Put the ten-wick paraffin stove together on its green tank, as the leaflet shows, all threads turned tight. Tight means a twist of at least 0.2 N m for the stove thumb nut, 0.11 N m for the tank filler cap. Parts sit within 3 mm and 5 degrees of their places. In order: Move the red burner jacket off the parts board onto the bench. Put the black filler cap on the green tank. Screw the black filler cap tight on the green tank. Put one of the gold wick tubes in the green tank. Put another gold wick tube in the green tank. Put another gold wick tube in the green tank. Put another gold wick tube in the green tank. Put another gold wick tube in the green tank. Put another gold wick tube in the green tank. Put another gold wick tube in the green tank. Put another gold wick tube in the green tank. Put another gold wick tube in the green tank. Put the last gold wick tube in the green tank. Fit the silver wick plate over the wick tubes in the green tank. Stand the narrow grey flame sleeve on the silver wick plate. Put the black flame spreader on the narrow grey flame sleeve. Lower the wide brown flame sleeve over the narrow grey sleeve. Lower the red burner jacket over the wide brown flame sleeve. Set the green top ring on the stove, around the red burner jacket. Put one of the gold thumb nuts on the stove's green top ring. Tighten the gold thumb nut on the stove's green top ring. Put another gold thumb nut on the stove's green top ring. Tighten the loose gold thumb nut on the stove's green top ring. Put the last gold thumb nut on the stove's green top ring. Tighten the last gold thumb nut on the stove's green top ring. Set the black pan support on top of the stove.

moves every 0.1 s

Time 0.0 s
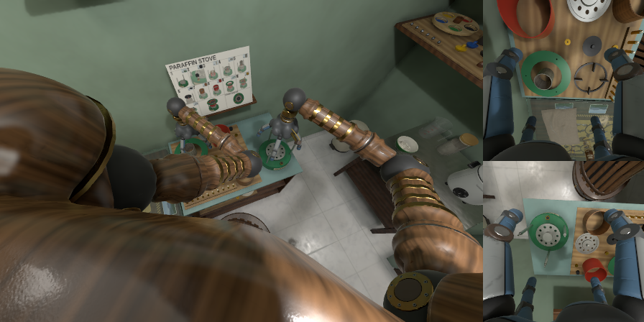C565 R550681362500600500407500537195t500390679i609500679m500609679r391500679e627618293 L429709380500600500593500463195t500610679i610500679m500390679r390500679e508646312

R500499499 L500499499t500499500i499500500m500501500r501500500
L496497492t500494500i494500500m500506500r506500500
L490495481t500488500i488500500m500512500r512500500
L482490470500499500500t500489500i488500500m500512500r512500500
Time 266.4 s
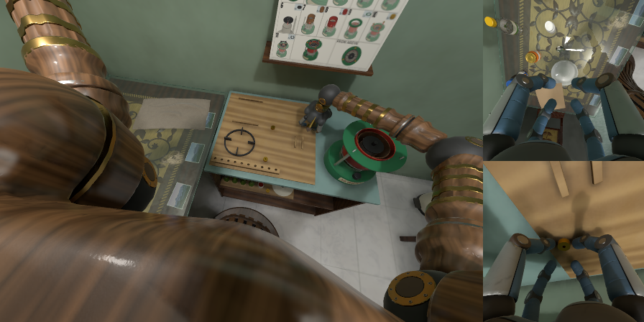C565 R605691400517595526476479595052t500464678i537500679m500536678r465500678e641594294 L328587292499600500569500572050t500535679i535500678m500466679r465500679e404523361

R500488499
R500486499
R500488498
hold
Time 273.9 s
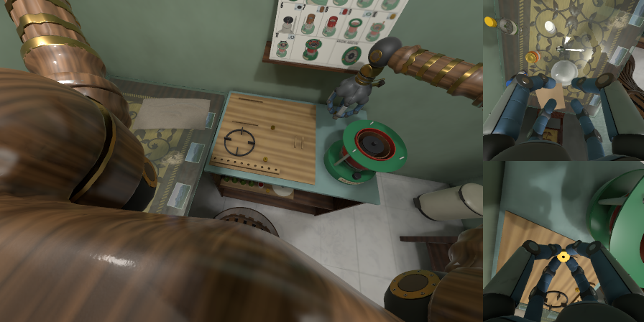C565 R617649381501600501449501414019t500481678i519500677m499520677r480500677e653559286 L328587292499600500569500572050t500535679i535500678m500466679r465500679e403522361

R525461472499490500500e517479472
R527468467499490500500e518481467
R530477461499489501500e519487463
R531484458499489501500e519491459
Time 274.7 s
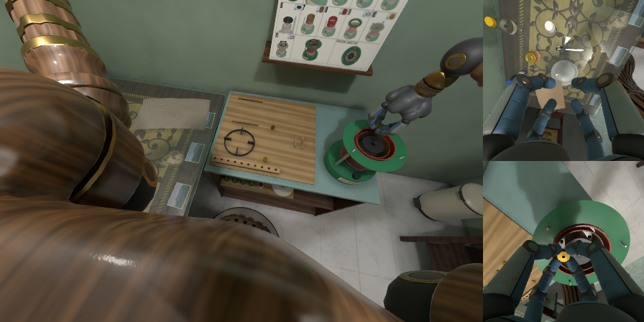C565 R643635347500600501480501402019t500481678i519500677m500520678r480500677e669548250 L327587292499600500569500572050t500535679i535500678m500466679r465500679e403523361

R531496454499493500500e509496454
R530495454500494500500e507498453
R530496456500494500500e504496456
R530497458499493500500
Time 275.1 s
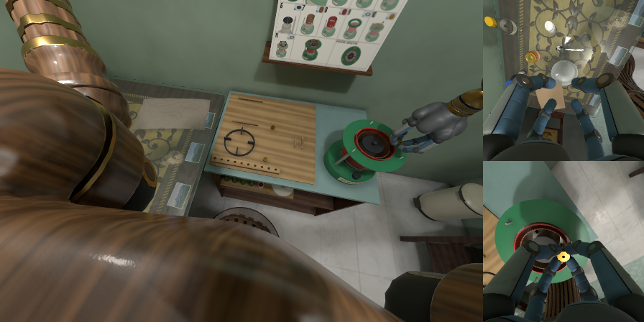C565 R656633328501600501490501401019t500481678i519500677m500520678r480500677e672546228 L327587292499600500569500572050t500535679i535500678m500466679r465500679e403523362

R524499468499493500500
R515501479499495500500
R507501489
R502500496
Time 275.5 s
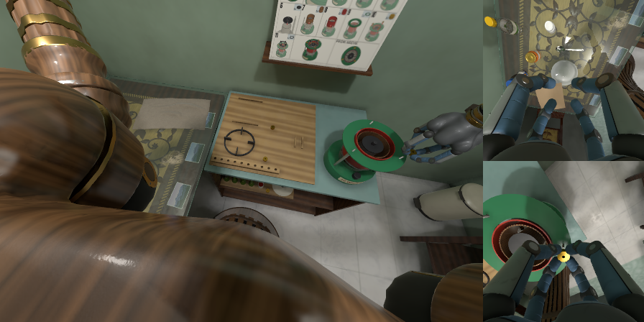C565 R662633320500600500496500400019t500481678i519500677m500520678r480500677e672546217 L328587292499600500569500572050t500535679i535500678m500466679r465500679e403523362

hold
R500499499500500500500t500514492i481500489m501481489r519500489
R500499499
hold
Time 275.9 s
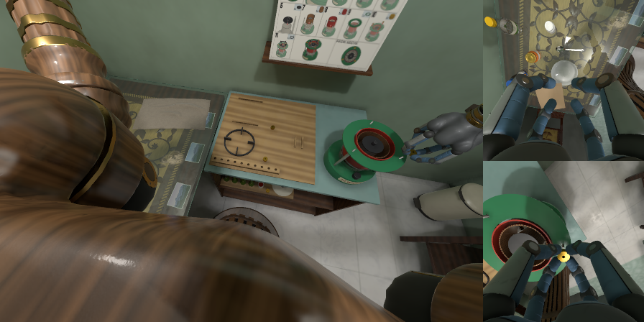C565 R662633320500600500496500400019t500481678i519500677m500520677r480500677e672547217 L328587292499600500569500572050t500535679i535500678m500466679r465500679e403523362

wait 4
R499499499
hold
hold
hold
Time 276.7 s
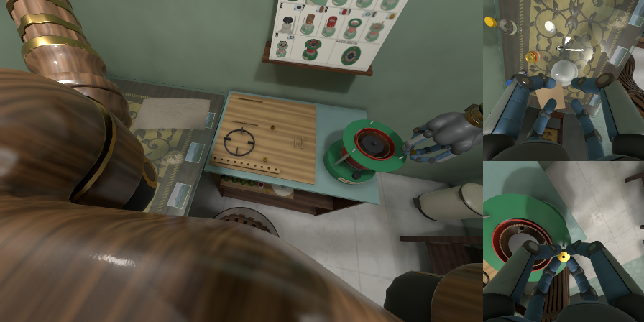C565 R662633320500600500496500400019t500481678i519500677m500520677r480500677e672546217 L328587292499600500569500572050t500535679i535500678m500466679r465500679e403523362

R499506499
R499513499e501506503
R499512499e501506502
R500508499e501505501
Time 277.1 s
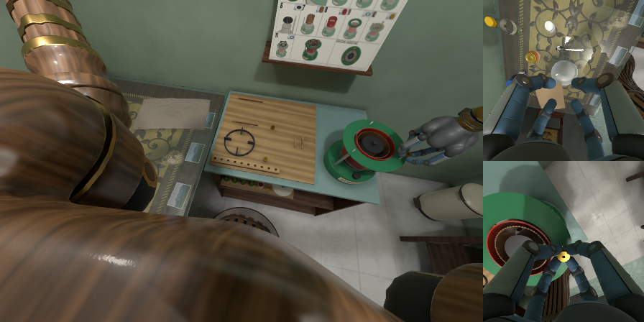C565 R661638320500600500496500400019t500481678i519500677m500520677r480500677e673548218 L328587292499600500569500572050t500535679i535500678m500466679r465500679e403523362

R500506499e500502503
R499505499e500502503
R499503498
hold
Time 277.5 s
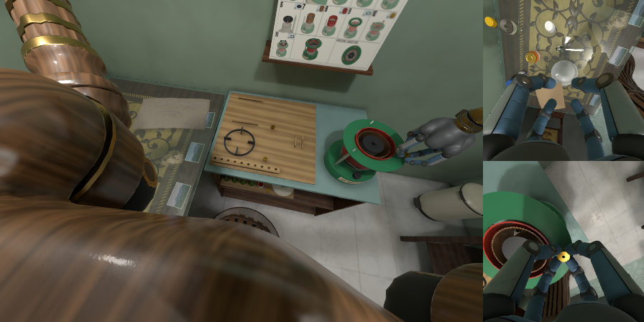C565 R661639320500600500496500400019t500481678i519500677m500520677r480500677e673549218 L328586292499600500569500572050t500535679i535500678m500466679r465500679e403522362

Ri481499490
hold
hold
R500504499
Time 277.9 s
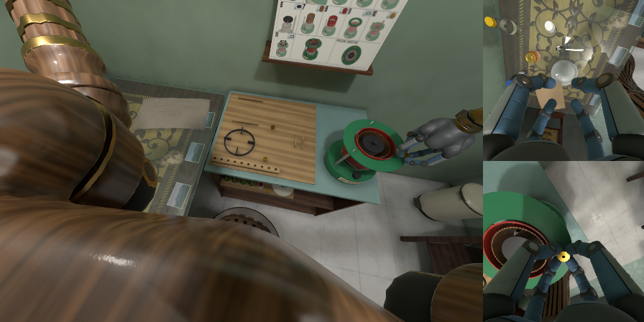C565 R661639320500600500496500400019t500481678i519500678m500520677r480500677e673549218 L328586292499600500569500572050t500535679i535500678m500466679r465500679e403523362

R500508499500503500500
R500506499500520500500
R499502499500538500500e500499504
R499500499501545500500
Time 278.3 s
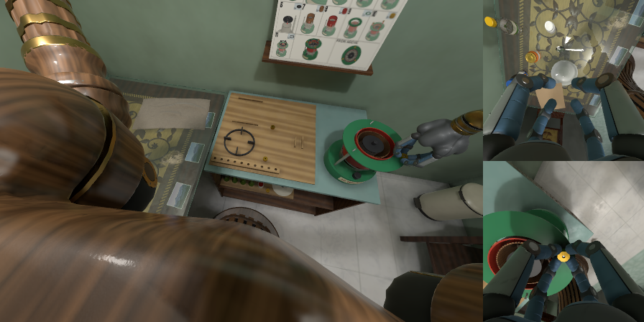C565 R662642320500600500459500409019t500481678i519500678m501520677r481500677e673550218 L328586292499600500569500572050t500535679i535500678m500466679r465500679e403523362

R499500499501547500500e500498502
R499500499500548500500
R499500499500547500500e500498504
R499500499500547500500
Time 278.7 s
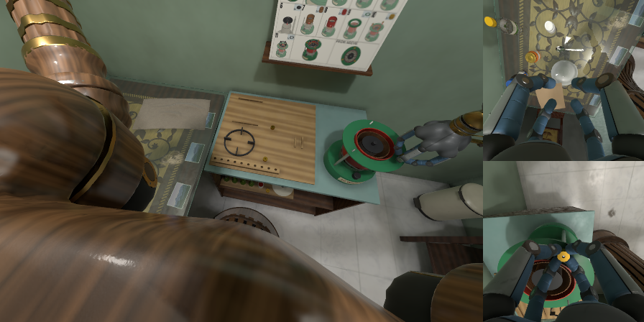C565 R662642320501600500409501459019t500481678i519500678m501520677r481500677e673549219 L328587292499600500569500572050t500535679i535500678m500466679r465500679e403523362

R499500499500547500500e500498503
R499500499500547500500e500497502
R499500499501547500500e500498502
R499500499501547500500i480500488m499481489r518500490e499496503
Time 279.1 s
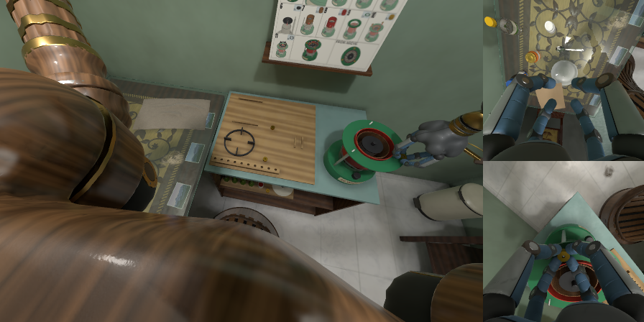C565 R662643320501600500404501529019t500481678i519499678m500520677r481500677e673548219 L328587292499600500569500572050t500535679i535500678m500466679r465500679e403523362

R499500499500547501500
R499500500500547501500e500498504
R499500500500547500500
R499500500501546500500e500498502
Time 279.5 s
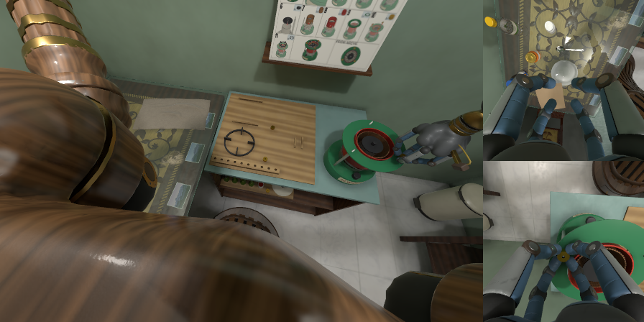C565 R661643320500600499447501585019t500481678i519500678m500520677r480500678e672546220 L328587292499600500569500572050t500535679i535500678m500466679r465500679e403523362

R499500500501546500500
R500500500500547500500e499495505
R500500500500547500500
R500500500501547500500e499495503
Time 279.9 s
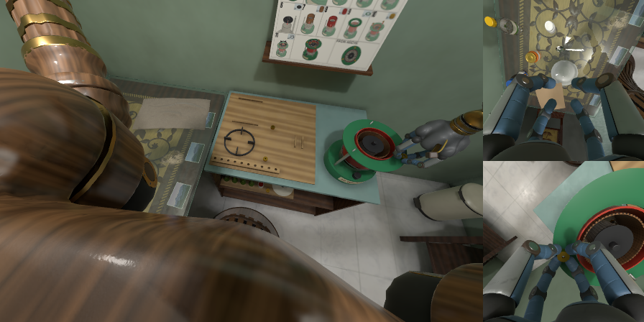C565 R662642320500600499516501599019t500481678i519500678m499520677r480500678e672544220 L328586292499600500569500572050t500535679i535500678m500466679r465500679e404523362

R500500500501547500500
R500500500501547500500
R500500500501547500500e499495504
R500500499500546500500
